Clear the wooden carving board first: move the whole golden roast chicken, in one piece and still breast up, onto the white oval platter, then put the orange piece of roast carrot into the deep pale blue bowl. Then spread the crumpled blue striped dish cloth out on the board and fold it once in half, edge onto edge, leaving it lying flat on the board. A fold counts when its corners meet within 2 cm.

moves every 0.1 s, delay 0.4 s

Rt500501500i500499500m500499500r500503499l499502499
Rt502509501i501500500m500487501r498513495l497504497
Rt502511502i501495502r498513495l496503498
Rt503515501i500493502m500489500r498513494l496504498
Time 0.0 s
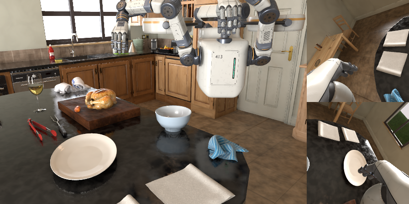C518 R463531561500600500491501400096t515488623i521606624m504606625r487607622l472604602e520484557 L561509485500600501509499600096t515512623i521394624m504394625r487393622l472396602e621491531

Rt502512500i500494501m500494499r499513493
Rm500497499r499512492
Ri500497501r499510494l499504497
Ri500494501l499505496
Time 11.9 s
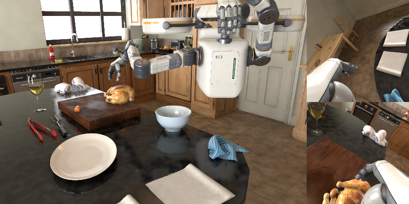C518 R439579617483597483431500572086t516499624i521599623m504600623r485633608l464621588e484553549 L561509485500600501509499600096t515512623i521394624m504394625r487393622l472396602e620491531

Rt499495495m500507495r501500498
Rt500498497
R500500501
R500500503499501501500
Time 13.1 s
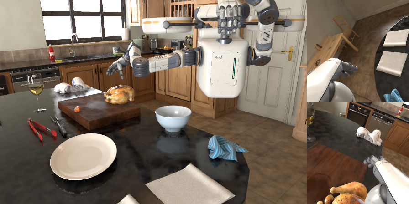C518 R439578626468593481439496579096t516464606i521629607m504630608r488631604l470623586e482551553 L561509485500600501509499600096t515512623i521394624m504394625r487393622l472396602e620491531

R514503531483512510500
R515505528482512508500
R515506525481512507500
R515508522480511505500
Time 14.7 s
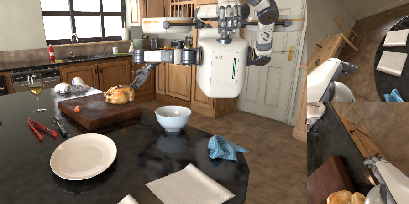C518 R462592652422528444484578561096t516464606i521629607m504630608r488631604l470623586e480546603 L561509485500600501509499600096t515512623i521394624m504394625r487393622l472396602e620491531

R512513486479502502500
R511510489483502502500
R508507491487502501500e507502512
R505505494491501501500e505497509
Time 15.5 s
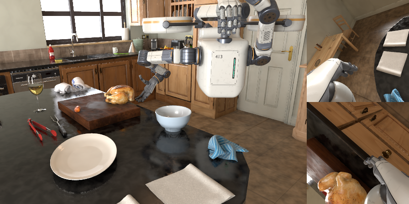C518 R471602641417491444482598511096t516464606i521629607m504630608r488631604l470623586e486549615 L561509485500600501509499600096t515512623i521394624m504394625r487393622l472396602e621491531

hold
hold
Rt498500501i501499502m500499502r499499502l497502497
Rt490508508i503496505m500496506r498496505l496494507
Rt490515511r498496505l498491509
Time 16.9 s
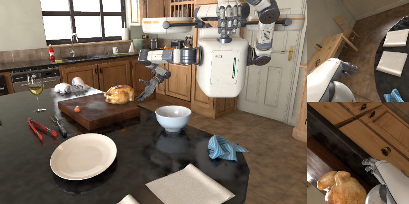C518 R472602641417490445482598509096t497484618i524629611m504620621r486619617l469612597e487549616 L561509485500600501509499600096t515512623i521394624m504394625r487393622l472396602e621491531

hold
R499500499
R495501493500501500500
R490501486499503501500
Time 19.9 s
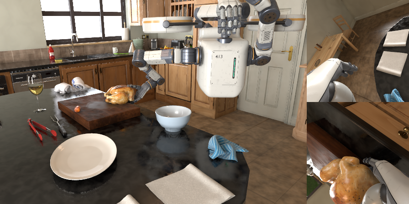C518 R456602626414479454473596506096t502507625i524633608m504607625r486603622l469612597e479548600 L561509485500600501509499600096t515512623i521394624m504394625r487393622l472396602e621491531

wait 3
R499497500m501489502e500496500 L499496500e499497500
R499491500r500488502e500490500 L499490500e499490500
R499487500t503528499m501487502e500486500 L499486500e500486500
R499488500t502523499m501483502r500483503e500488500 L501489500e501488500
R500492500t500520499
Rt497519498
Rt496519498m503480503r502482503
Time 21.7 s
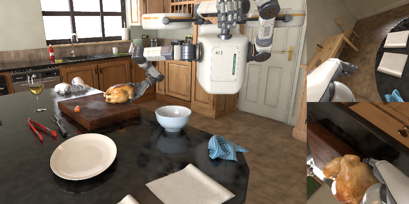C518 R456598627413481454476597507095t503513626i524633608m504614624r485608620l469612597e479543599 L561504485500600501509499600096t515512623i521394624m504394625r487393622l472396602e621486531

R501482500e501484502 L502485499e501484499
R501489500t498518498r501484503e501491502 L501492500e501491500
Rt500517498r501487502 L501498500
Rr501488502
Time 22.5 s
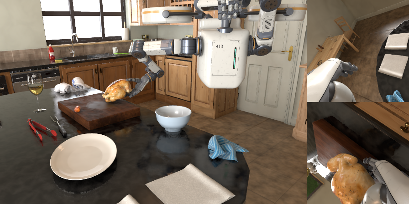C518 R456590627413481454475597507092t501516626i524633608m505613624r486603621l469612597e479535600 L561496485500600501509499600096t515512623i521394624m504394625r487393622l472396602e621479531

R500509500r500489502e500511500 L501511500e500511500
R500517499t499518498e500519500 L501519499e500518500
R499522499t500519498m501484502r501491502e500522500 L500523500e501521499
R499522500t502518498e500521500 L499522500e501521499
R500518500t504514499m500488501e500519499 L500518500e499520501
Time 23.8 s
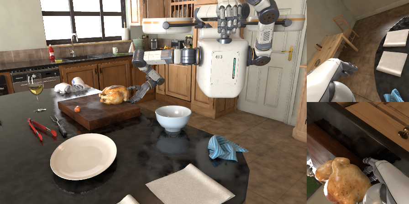C518 R456602627414480454474596507081t500523625i524633608m507606626r485599623l469612597e479548600 L561509485500600501509499600096t515512623i521394624m504394625r487393622l472396602e621491531

Rt512484500m501514496r499512497
Rt511478500r498513496
Rt508466497m504514496r498513496
Rt511471496m500510496r499512495
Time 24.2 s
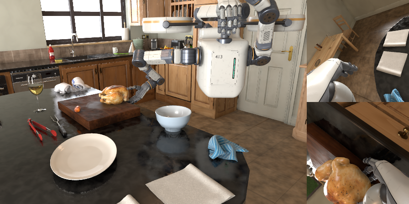C518 R456602627414480454474596507081t501524625i524633608m507606626r486599623l469612597e479548600 L561509485500600501509499600096t515512623i521394624m504394625r487393622l472396602e621491531

Rt510478496m497506498r501508497
Rt507482494m496505499r501506498
Rt501487494m497502500r501504499
Rt500492496r501504499
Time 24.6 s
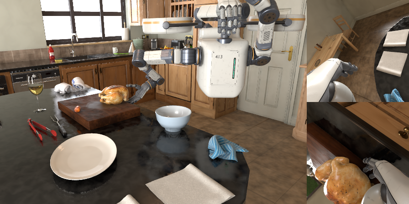C518 R456602626414480454474596506096t512498625i524633608m509621622r484612619l469612597e479548600 L561509485500600501509499600096t515512623i521394624m504394625r487393622l472396602e621491531

Rt500497498
hold
hold
R507500503
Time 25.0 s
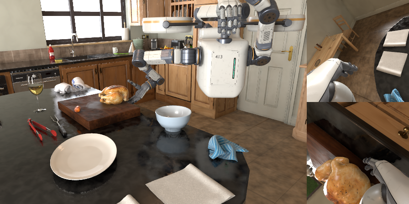C518 R456602626414480454474596506096t520475618i524633608m505627620r485621616l469612597e479548600 L561509485500600501509499600096t515512623i521394624m504394625r487393622l472396602e621491531

R515500507t500500501
R522499511 L500500500
R525499513e510499525
R527499514e513496529
R526499513e515496529
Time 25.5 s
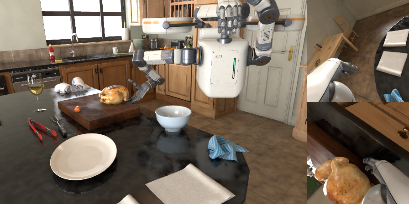C518 R459602628414480454474596506096t521475618i524633608m505627620r486623615l469612597e480548602 L561509485500600501509499600096t515512623i521394624m504394625r487393622l472396602e621491531

R522500511e513496523
R516499508e511496518
R508500504
R503500501
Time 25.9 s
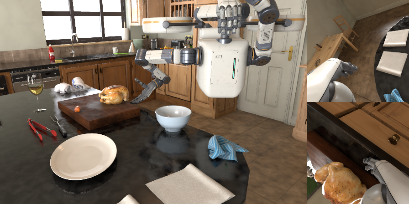C518 R471602633414480454474596506096t521475618i524633608m505627620r486623615l469612597e485547614 L561509485500600501509499600096t515512623i521394624m504394625r487393622l472396602e621491531

R500500500
hold
hold
R500495500e500496500 L500495500e501494500
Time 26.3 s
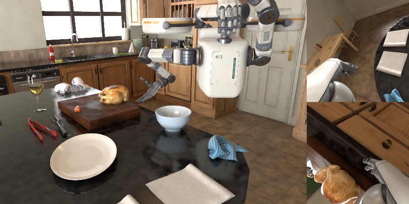C518 R475602636414480454474596506096t521475618i524633608m505627620r486623615l469612597e488546618 L561509485500600501509499600096t515512623i521394624m504394625r487393622l472396602e620491531

R500487500e500487501 L500487500e501486500
R500480500e500480500 L500480500e500481500
R500475500e499478499 L500475500e497479501
R500474500e499477499 L500475500e496479502
R500479500e500479501 L500479500e499480501
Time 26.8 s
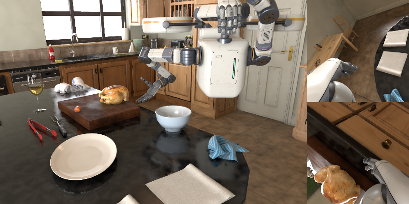C518 R475600636414480454474596506096t521475618i524633608m505627620r486623615l469612597e488543618 L561507485500600501509499600096t515512623i521394624m504394625r487393622l472396602e620488531

R500481500e501481501 L500481500e500481500
R500485500e501484502 L500484500e503481498
R500492500e502489503 L500492500e505485497
hold
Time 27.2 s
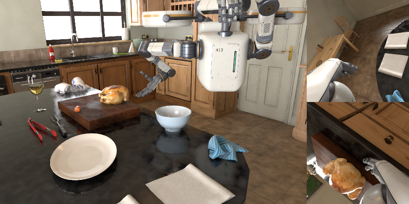C518 R475589636414480454474596506096t521475618i524633608m505627620r486623615l469612597e488533618 L561497485500600501509499600096t515512623i521394624m504394625r487393622l472396602e619479531

hold
hold
hold
hold
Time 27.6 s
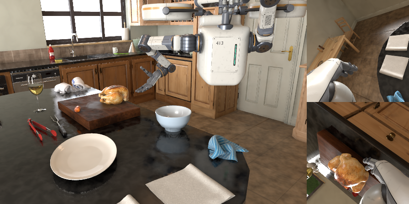C518 R475584636414480454474596506096t521474618i524633608m505627620r486623615l469612597e489528619 L561491485500600501509499600096t515512623i521394624m504394625r487393622l472396602e621473531

R499499501
R498497502502500500500
R496494505504499500500
R493490508506498499500
R490486510508498498500
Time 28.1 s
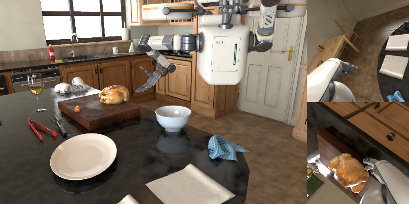C518 R475584636414480454474596506096t521474618i524633608m505627620r486623615l469612597e488528618 L561491485500600501509499600096t515512623i521394624m504394625r487393622l472396602e621474531

R488483511510498498500
R485479512513497499500
R483475513515496498500
R480472512516496498500
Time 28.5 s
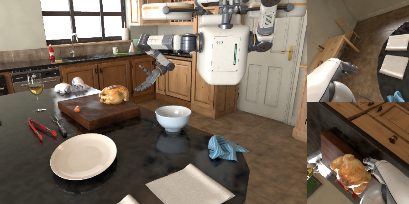C518 R473581638414484451475596513096t521474618i524633608m505627620r486623615l469612597e486526615 L561491485500600501509499600096t515512623i521394624m504394625r487393622l472396602e621474531

R477469510518496498500
R474466507519495498500
R473464504520495498500
R471464499522495498500
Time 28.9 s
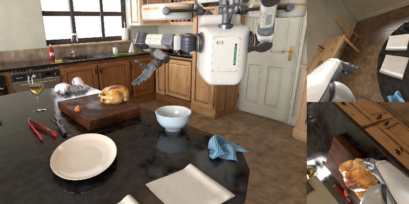C518 R465570644417500444477591534096t521474618i524633608m505627620r486623615l469612597e482523607 L561491485500600501509499600096t515512623i521394624m504394625r487393622l472396602e621474531

R469465493522494498500
R468467487522493498500
R468470482523492497500e498519472
R468475477523491497500e500527475
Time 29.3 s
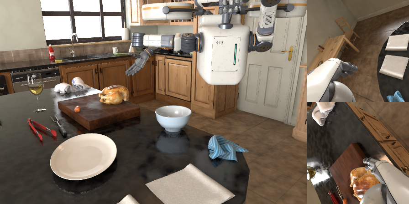C518 R453555646422522441477577559096t521474618i524633608m505627620r486623615l469612597e478524595 L561491485500600501509499600096t515512623i521394624m504394625r487393622l472396602e621474531

R469482474521491497500e503532481
R471490471521491496500e505532484
R474498469521491495500e508536488
R477505469519491495500e510536494
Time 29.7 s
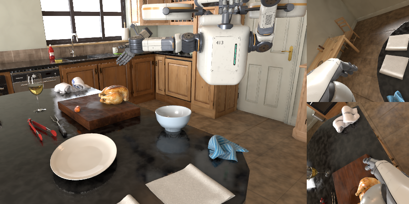C518 R440544639430543443472557577096t521474618i524633608m505627620r486623615l469612597e476532582 L561492485500600501509499600096t515512623i521394624m504394625r487393622l472396602e621474531

R481511471518491494500e512535500
R485518475516491493500e514534505
R489523479515492493500e516532509
R492527483515493492500e517530513
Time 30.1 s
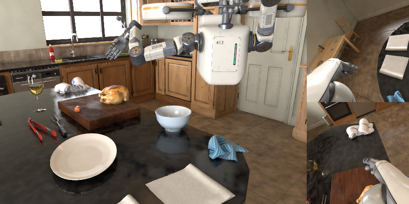C518 R428541626441565451464533587096t521474618i524633608m505627620r486623615l469612597e480548577 L561491485500600501509499600096t515512623i521394624m504394625r487393622l472396602e621474531

R496529488513495492500e518527516
R499530493512496492500e518523518
R502529498511496492500e517519518
R504527501509497492500e516516518
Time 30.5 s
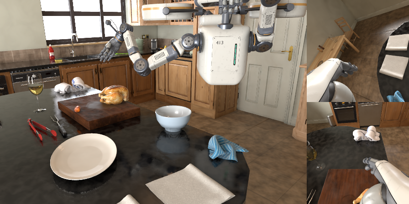C518 R422552615457583465455513588096t521474618i524633608m505627620r486623615l469612597e487562581 L561491485500600501509499600096t515512623i521394624m504394625r487393622l472396602e621474531

R505525503508498493500e515512518
R505522505507498494500e514510516
R506518505505499495500e511508514
R505514505504499496500e509506512
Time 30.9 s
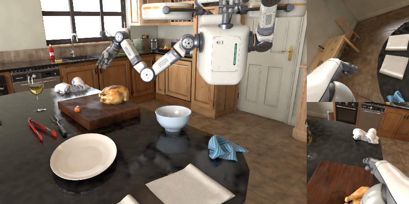C518 R423564613468592477451505587096t521474618i524633608m505627620r486623615l469612597e494571589 L561491485500600501509499600096t515512623i521394624m504394625r487393622l472396602e621474531

R504511504503500497500e507504509
R503507503502500498500e505502505
hold
hold
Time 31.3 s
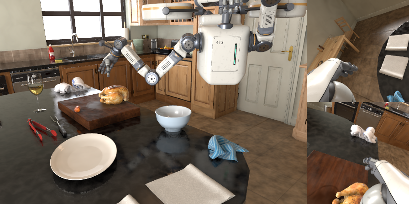C518 R426574616477596486449501586096t521474618i524633608m505627620r486623615l469612597e499574595 L561492485500600501509499600096t515512623i521394624m504394625r487393622l472396602e621474531

hold
Rt499510505i499495504m499486505r498511493l497505496
Rt498518506i498492506l496504496
Rt497519506i499488508m499486505r499508494
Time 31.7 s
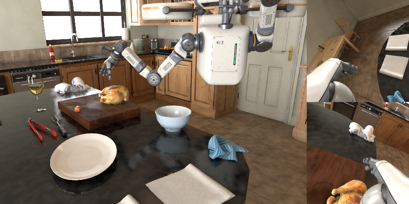C518 R426576617479597488449500586096t521474618i524633608m505627620r486623615l469612597e501575597 L561491485500600501509499600096t515512623i521394624m504394625r487393622l472396602e621473531

Rt499516503i499488507m500486503l498504496
Ri500487507m500486503l498505494
Rt501503501i499487506m500488502
Rt503498500i499487505m500492500
Rt500496499i499487504m500495499l500501499
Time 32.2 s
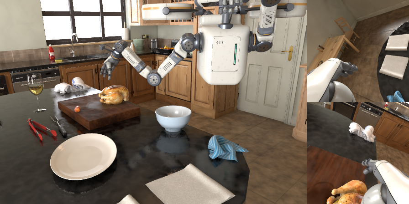C518 R426576617479597487449500586096t518494624i523621616m504610626r484633608l465616593e501575597 L561491485500600501509499600096t515512623i521394624m504394625r487393622l472396602e621474531

Rt498496499i499486504m500496499l500500501
Rt497498500i499486503m500496499
Rt499501500i500487502m500496499l500500501
Rm500497498
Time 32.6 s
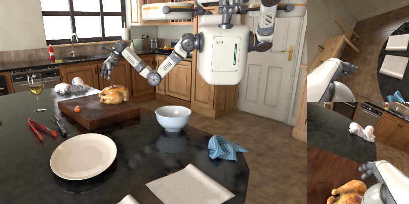C518 R426576617479597487449500586090t520496624i522604623m504596627r484633608l463620588e500575597 L561491485500600501509499600096t515512623i521394624m504394625r487393622l472396602e621474531

R500502500t501503500i500495500m500498499l500500499
R500508500t501504500i500496499l500501499
R499516499500499500500t501507500l499502498
R499523498500498500500t501508500i500497499l499503496
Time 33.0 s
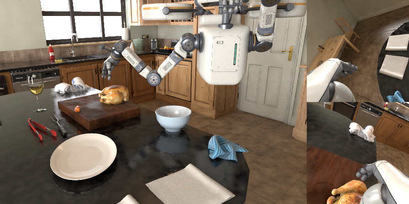C518 R426576617479597487449500586081t518495624i521589626m504592626r484633608l463621589e500575597 L561491485500600501509499600096t515512623i521394624m504394625r487393622l472396602e621474531

R499527497500498500500t501508500l500501498
R499524497l500501499
R500519498500499500500l499502497
R500510499
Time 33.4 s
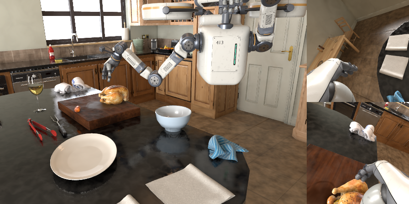C518 R426581616479597487448500586072t519501624i521584626m504591625r484633608l463621588e503577596 L561491485500600501509499600096t515512623i521394624m504394625r487393622l472396602e621474531

Rl499501499
Rl499502498
R500500500
R500501500l500500499
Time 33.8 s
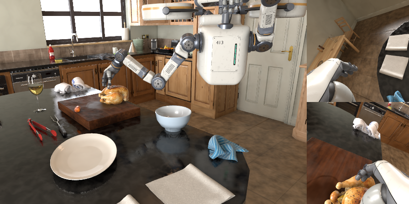C518 R426590615480597487447500584065t519507624i521583625m504591625r484633608l463621588e507580595 L561491485500600501509499600096t515512623i521394624m504394625r487393622l472396602e621474531

R500506500
R500512500
R500514500l499502497
R500513500
